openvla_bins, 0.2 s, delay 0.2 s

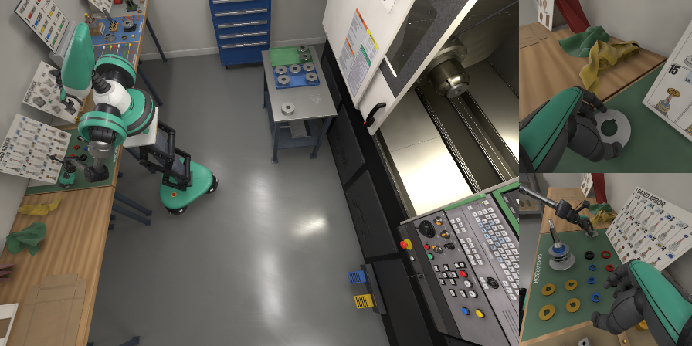R -1296 -471 1541, 46 58 67, -47 80 -37, 28, tips 15 17 124, 15 77 125, 6 44 74, -10 40 66, -21 39 59. L -1318 59 1486, -47 28 84, 21 -88 42, 37, tips 16 -11 125, 16 -84 126, 6 -43 70, -10 -41 62, -21 -40 56. Base. Camera 1361, -2 -43 -90

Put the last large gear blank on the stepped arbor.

128 128 128 128 128 128 75 128 128 128 128 128 128 128 128 128 128 128 128 128 128 128 129 120 115 128 131 134 59 128 126 127 129 130 128 128 128 127 128 128 127 128 128 127 128 128 128
